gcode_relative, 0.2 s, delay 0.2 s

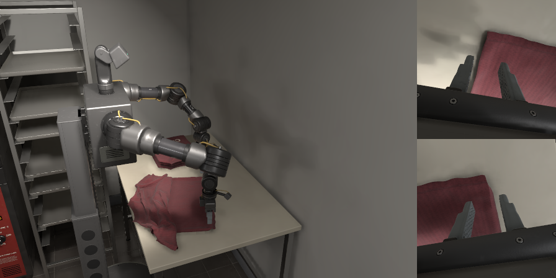R 426 -282 70, -1 0 -100, -26 -97 0, 40. L 536 156 70, -1 0 -100, -20 -98 0, 40. Base. Camera -16 -1478 1079, 31 85 -43, 94 -34 1

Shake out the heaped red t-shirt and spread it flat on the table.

T1 G91 G1 X-0.1 Y0.5 Z-0.7
T2 G91 G1 X0.3 Y0.1 Z0.2 A0.2 B0.0 C0.0 S39.9
